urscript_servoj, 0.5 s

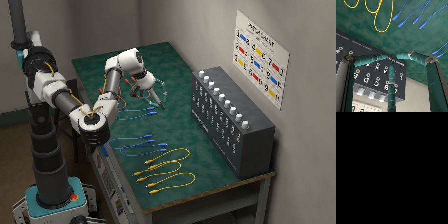R joints 76 76 -67 144 70 -84 -23, 502 -275 242, 45 5 -89, -1 100 6, 27, tips 0 -20 199, 17 10 199, -17 10 199. Torso joints 361. Base. Camera -80 -1931 1489, 28 76 -59, 94 -35 0
servoj([1.3199, 1.3346, -1.1624, 2.5119, 1.2283, -1.4663, -0.4011])
rq_move(215)
set_thumb([0.000, -0.020, 0.199])
set_index([0.017, 0.010, 0.199])
set_middle([-0.017, 0.010, 0.199])
set_torso([0.361])
set_base([0.000, 0.000, 0.0000])

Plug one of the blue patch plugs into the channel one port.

servoj([1.3340, 1.3182, -1.1859, 2.5149, 1.2471, -1.5291, -0.4217])
set_thumb([0.000, -0.021, 0.199])
set_torso([0.362])
set_base([0.000, 0.000, 0.0001])
